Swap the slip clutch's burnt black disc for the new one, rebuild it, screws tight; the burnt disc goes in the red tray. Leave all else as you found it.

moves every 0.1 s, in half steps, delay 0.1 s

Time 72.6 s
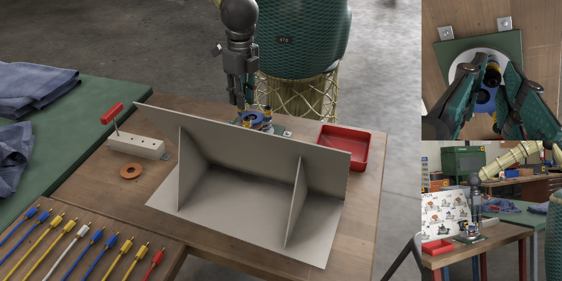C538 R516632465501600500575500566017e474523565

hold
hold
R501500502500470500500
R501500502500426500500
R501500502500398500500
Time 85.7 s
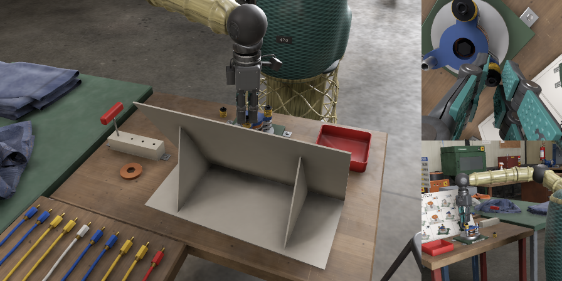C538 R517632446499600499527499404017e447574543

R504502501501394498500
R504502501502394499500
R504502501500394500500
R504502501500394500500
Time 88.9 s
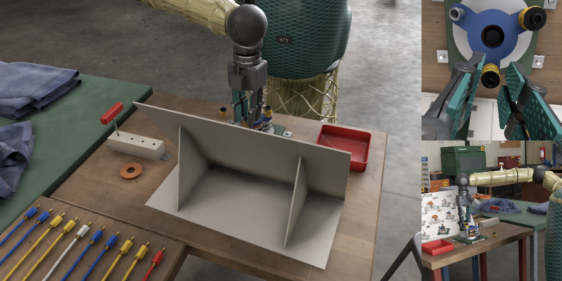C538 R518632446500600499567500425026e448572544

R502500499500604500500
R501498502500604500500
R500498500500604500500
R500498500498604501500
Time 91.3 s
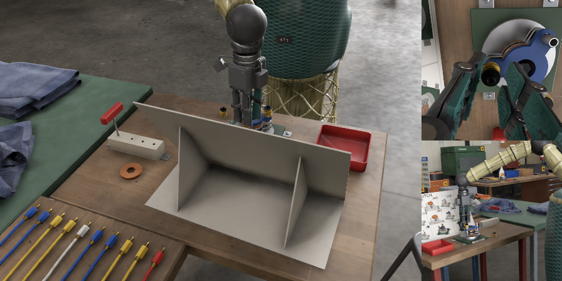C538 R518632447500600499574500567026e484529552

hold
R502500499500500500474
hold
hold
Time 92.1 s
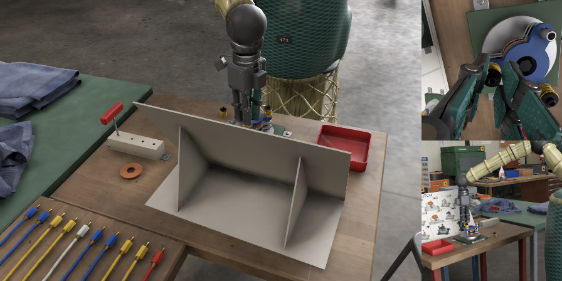C538 R518632446500600499567501574017e481531552

R502500501502392499500
R502500501500390500500
R502500501500388500500
R502500501501388498500
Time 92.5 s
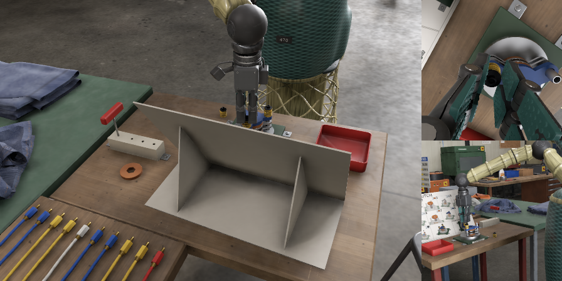C538 R518632446499600499482501598017e469540550

R502500501501390498500
R502500501502390499500
R502500501502388499500
R502500501501390498500
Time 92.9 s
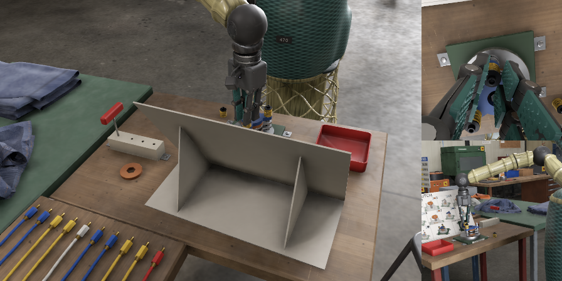C538 R518632446499600499421500561017e461549548

R502500501501390498500
R502500501500390500500e476536494
R502500501500390500500
R502500501502394499500
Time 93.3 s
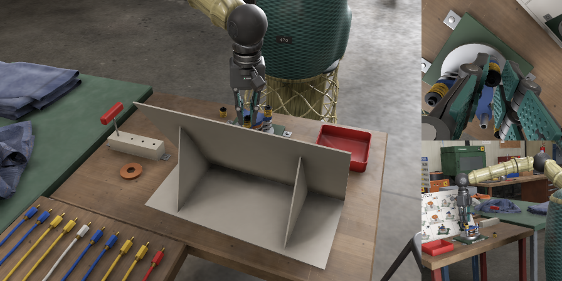C538 R518632446499600499404499473017e455557547

R502500501501394498500
R502500501501394498500
R502500501502394499500
R502500501502394499500
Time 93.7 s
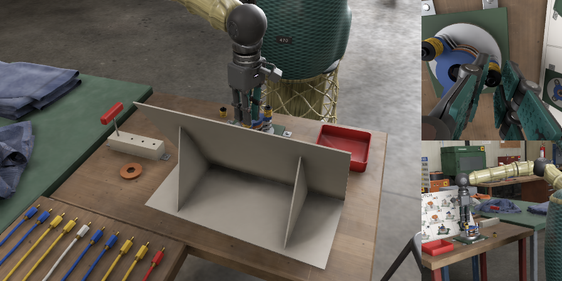C538 R518632446499600499443499418017e451565545

R502500501500394500500
R502500501499394498500
R502500501502396499500
R502500501502396499500
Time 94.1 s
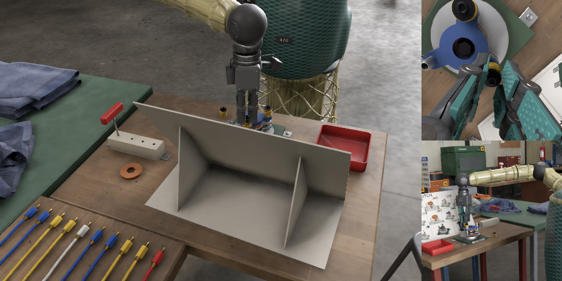C538 R518632446500600499519499402017e448571544

R502500501502394499500
R502500501500394500500
R502500501500394500500
R502500501502394499500
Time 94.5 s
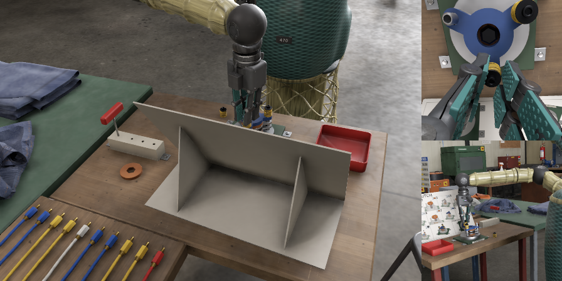C538 R517632446500600499588500453017e446577543

R502500501502394499500
R502500501500394500500
R501500502500418500500
R501500502500462500500
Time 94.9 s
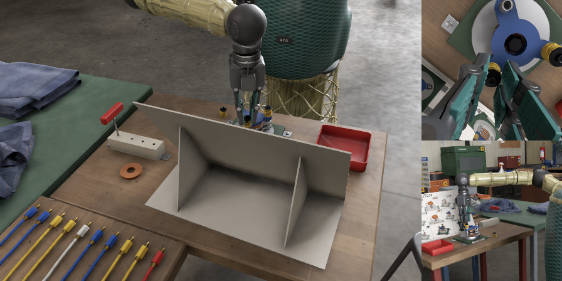C538 R517632446500600499598500518017e445581542

hold
R502500501502498499500
hold
hold
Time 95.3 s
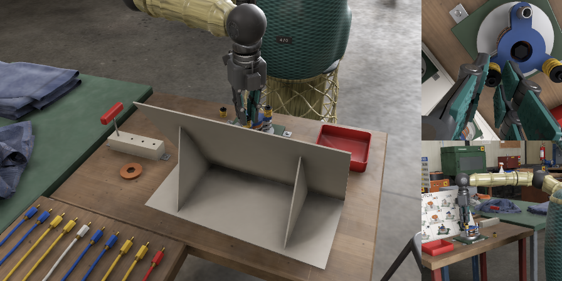C538 R517632446500600499596500527017e445582542

R500500500500500500500
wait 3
R500500500500500500510
R500500500500500500509
hold
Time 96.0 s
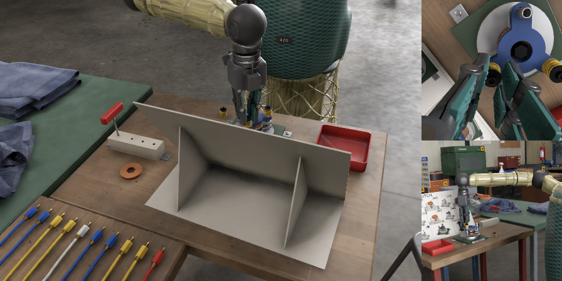C538 R517632446500600499596500527027e445582542

hold
R502498501500516500500
R502500501500556500500
R501500502500590500500
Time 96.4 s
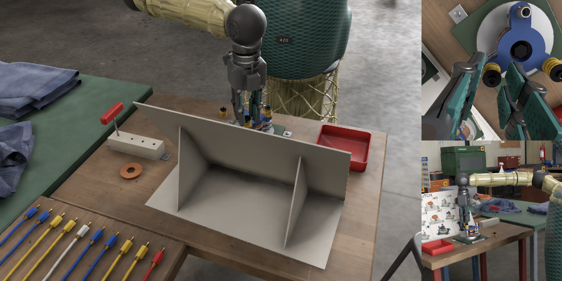C538 R518632446500600499599500517026e446580542

R500500500500602500500
R500498500500604500500
R502498499500604500500
R502500499500604500500
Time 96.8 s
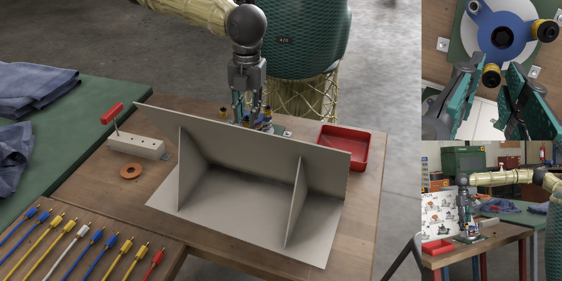C538 R518632446500600500582500443026e447575543

R500500500500604500500
R501500502500604500500
R502498501498602501500
R502498499498602501500
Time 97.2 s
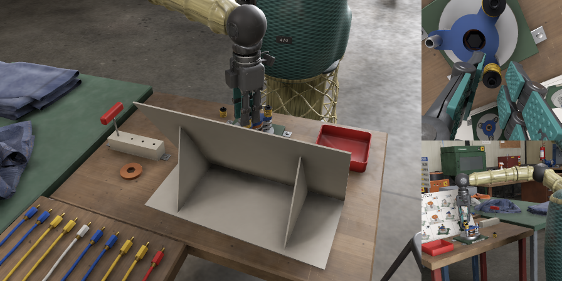C538 R518632447500600499507499400026e449569544

R502498499500604500500e508478506
R498500501500604500500
R500500500500604500500
R500498500500604500500
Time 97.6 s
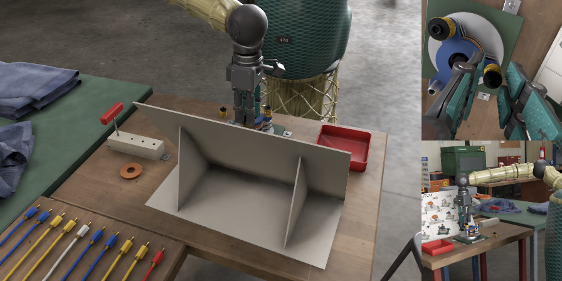C538 R518632446500600500434499425026e452563546

R500498500500604500500
R500500500498604501500
R502500501498604501500
R502498501500606500500
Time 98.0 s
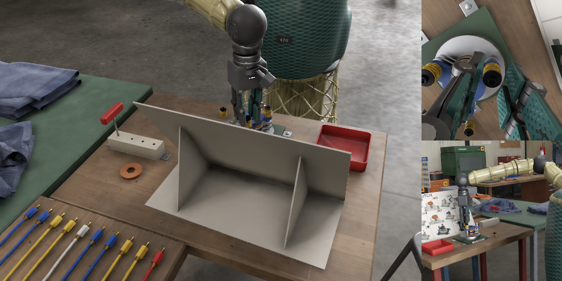C538 R518632446500600499401499485026e456555547

R500498500500608500500
R500500500500608500500
R502498499498608501500
R500498500498610501500
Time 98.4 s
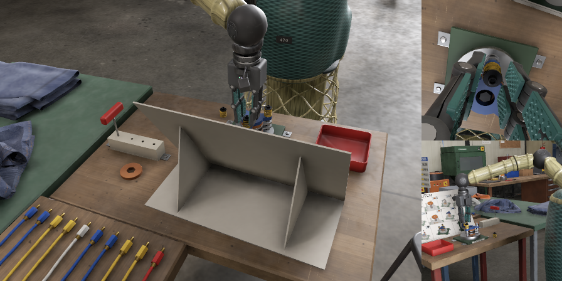C538 R518632446500600500429500570026e463547549

R500498500500610500500
R500498500500610500500
R500500500500608500500
R501498502500608500500e553456511
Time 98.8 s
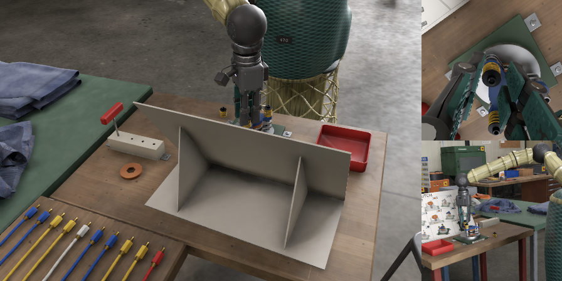C538 R518632447500600500505500600026e471538550

R502498499498610501500
R502498499498608501500
R500498500500584500500
R498500501500540500500
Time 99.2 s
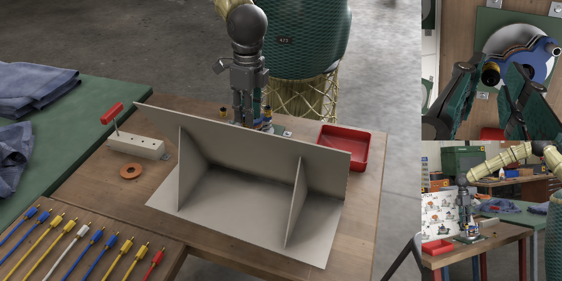C538 R518632447500600499568501573026e483530552

hold
hold
R502498499500498500474
hold
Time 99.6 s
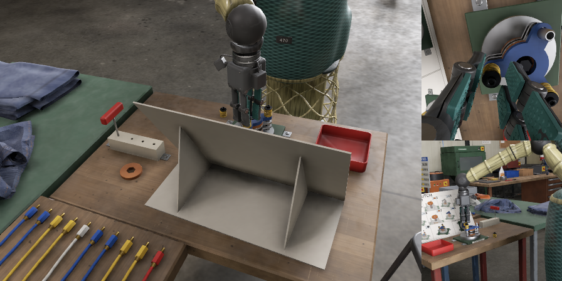C538 R518632447500600499575501566026e484529552

R500500500500500500500
hold
R502500501500476500500
R502500501500430500500
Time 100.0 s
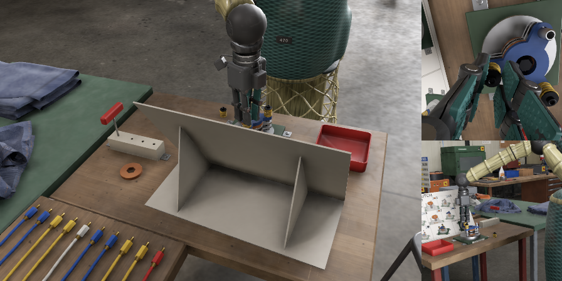C538 R518632446500600499573501568017e483530552

R502500501500400500500
R502500501502390499500
R502500501502390499500
R502500501502390499500
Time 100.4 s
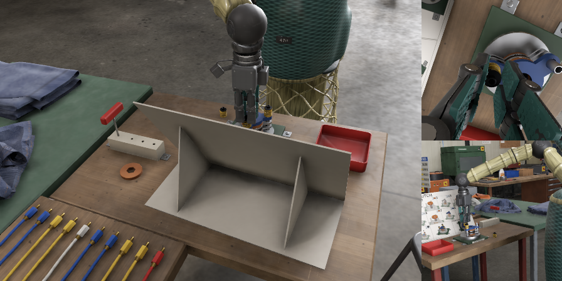C538 R518632446499600499509501600017e471538551

R502502501501390498500
R502502501501388498500
R502502501499390498500
R502502501500390500500
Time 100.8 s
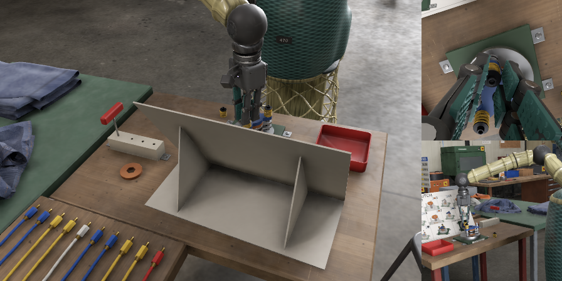C538 R518632446499600499432500574017e462548549

R502502501502390499500
R502502501502388499500
R502502501501390498500
R502502501501394498500
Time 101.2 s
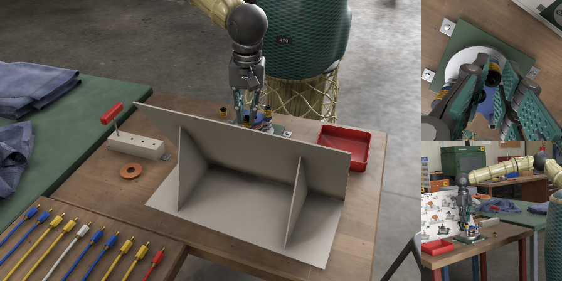C538 R518632446499600499400499499017e455557547

R502502501502394499500
R502502501502394499500
R502502501502394499500
R502502501501394498500
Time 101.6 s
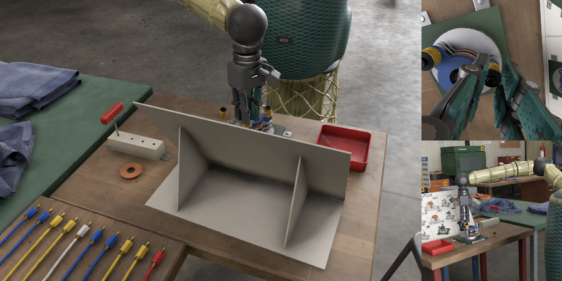C538 R518632446499600499431499428017e451564545

R502502501501396498500
R502500501500394500500
R502500501500394500500
R502500501502396499500
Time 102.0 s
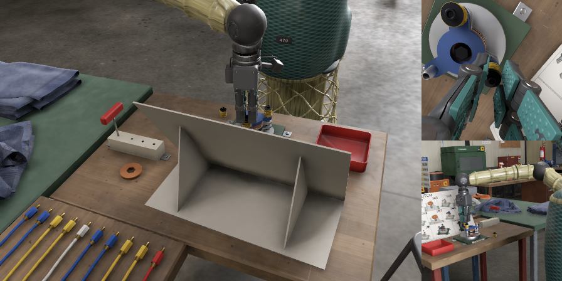C538 R518632446499600499503499400017e448571544

R502500501502394499500
R502500501500394500500
R502500501500394500500
R502500501502396499500
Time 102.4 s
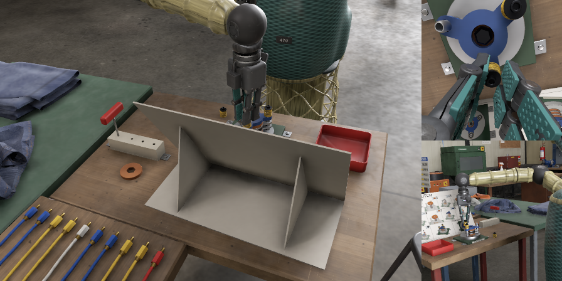C538 R517632446499600499580500440017e447576543

R502500501502396499500
R502500501500394500500
R501500502500394500500
R501500502502426499500
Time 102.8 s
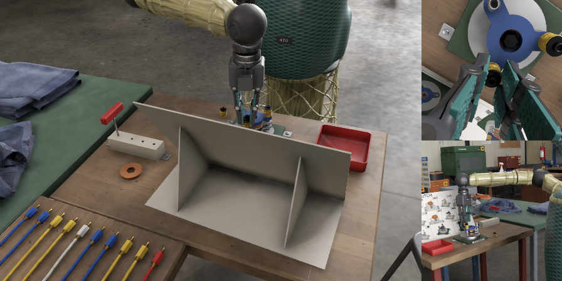C538 R517632446500600499599501514017e445581542

R501500502502470499500
hold
hold
R500500500500500500500
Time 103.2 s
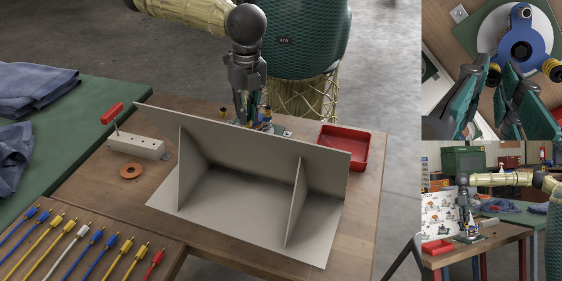C538 R517632446500600499596500527017e445582542

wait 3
R500500500500500500510
R500500500500500500509
hold
hold
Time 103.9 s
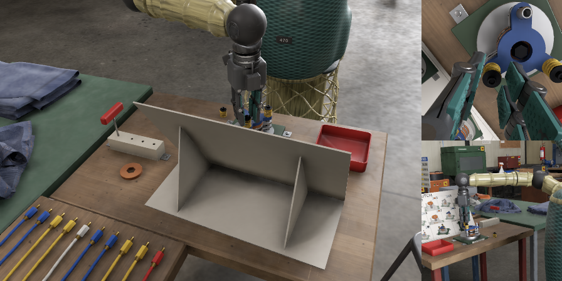C538 R517632446500600499596500527026e445582542

R502498501500506500500
R502500501500540500500
R502500501500580500500
R501500502500598500500
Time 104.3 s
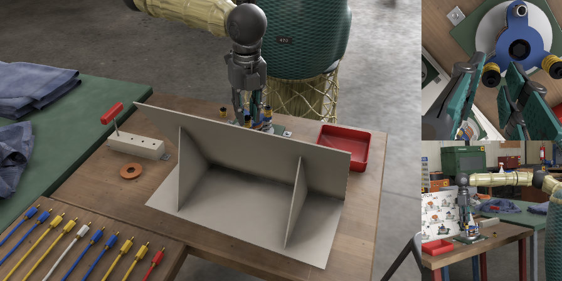C538 R518632446500600499600500506026e446580542

R500500500500602500500
R500500500500602500500
R500500500500604500500
R502498499500604500500
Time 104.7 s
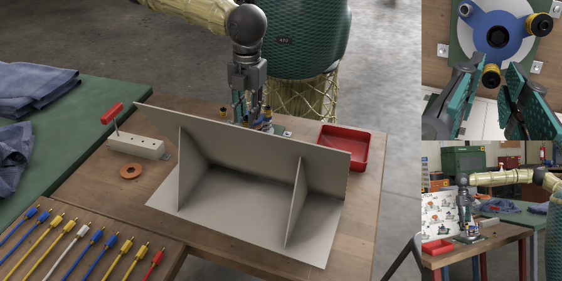C538 R518632447500600500575500434026e447575543

R500498500500604500500
R500500500498604501500
R502500499498604501500e506478507
R502498501500602500500
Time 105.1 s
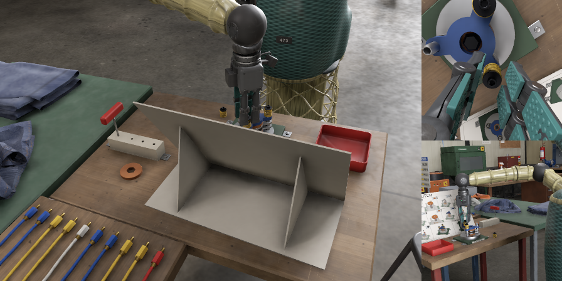C538 R518632446499600499505499400026e449569544

R502498499499602498500
R500498500500604500500
R501500502500604500500
R500500500500604500500
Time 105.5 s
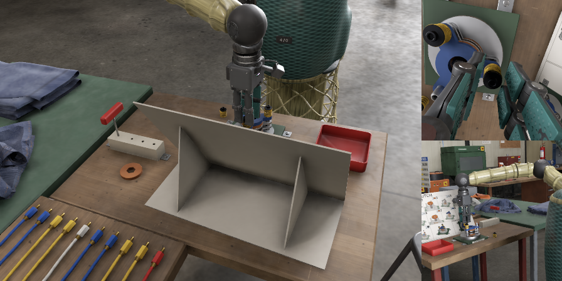C538 R518632446500600500433499426026e452562546

R500500500500604500500
R500498500500604500500
R500498500498606501500
R500498500498608501500
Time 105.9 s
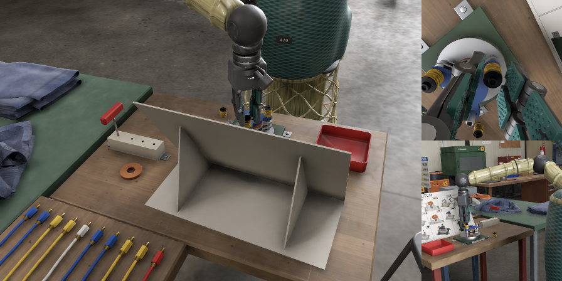C538 R518632446500600499400500508026e456555547

R502498501500608500500
R502500499500610500500
R500500500500610500500
R500498500500608500500
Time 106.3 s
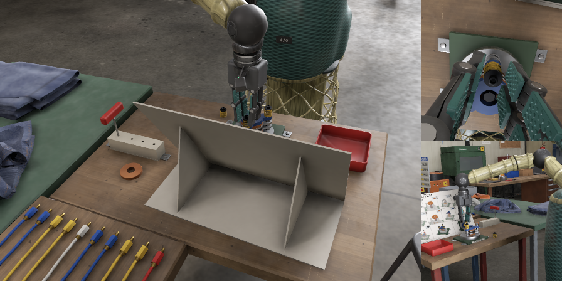C538 R518632446500600500439500579026e463546549

R500498500500608500500
R500498500500610500500
R500498500500610500500
R500500500500610500500
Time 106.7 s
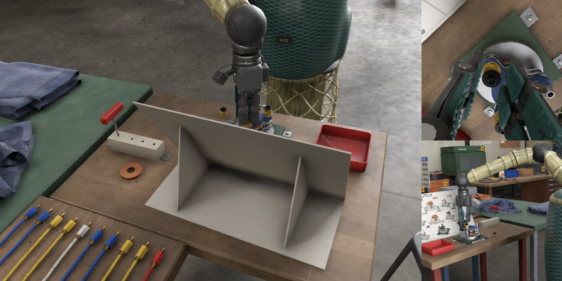C538 R518632447500600500507500600026e472537551

R502500499498608501500
R500498500498598501500
R501498502500558500500
hold
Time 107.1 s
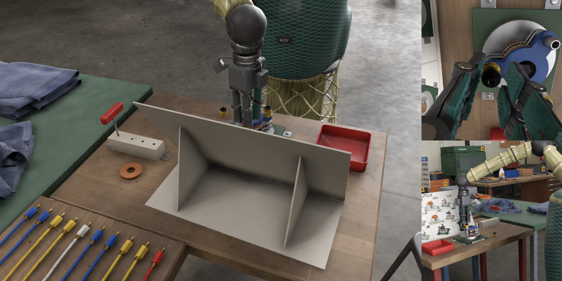C538 R518632447500600499573501568026e482530552

R500500500500502500500
R500498500500500500474
hold
hold
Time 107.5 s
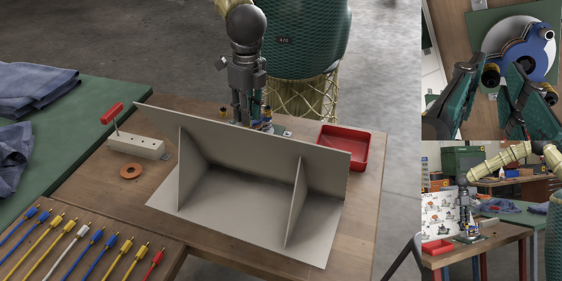C538 R518632446500600499575501566017e482530552

hold
R502500501500488500500
R502500501500448500500
R502500501502410499500
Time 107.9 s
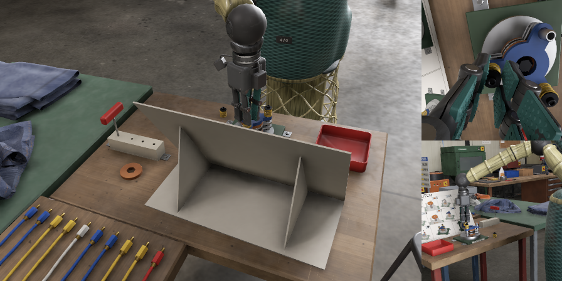C538 R518632446500600499563501578017e479532552

R502500501502394499500
R502500501500388500500
R502500501500388500500
R502500501502390499500e459540493
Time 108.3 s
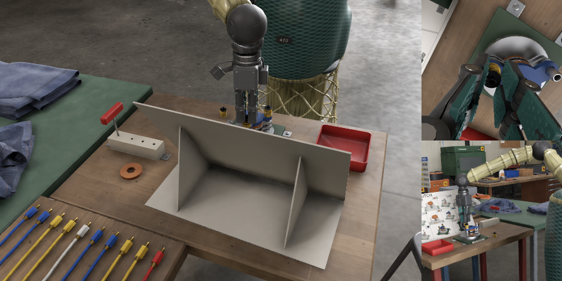C538 R518632446499600499497501600017e468541550

R502500501502390499500
R502500501502390499500
R502500501501390498500
R502500501501390498500
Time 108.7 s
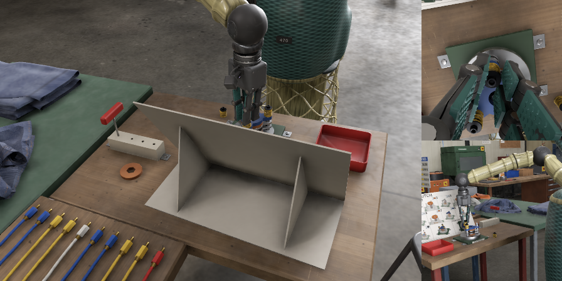C538 R518632446499600499424500565017e460550548

R502500501500390500500
R502500501500390500500
R502500501502392499500
R502500501502392499500
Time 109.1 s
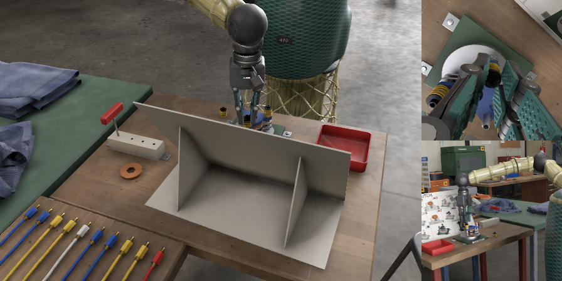C538 R518632446499600499401499488017e454558547

R502500501502394499500
R502500501502394499500
R502500501502394499500
R502500501501396498500
